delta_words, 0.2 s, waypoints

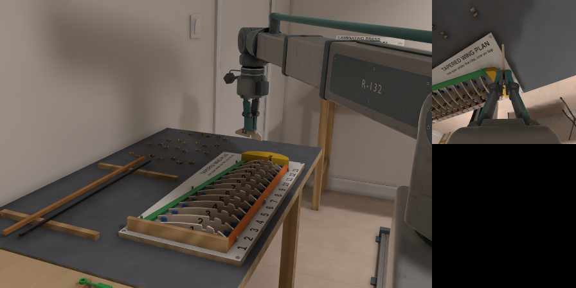R 100 298 1156, 0 100 0, 74 0 67, 3. Camera 397, 1 29 96, 100 -2 0

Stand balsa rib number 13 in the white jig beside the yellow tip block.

R right 16 near 30 ccw 13 close 3
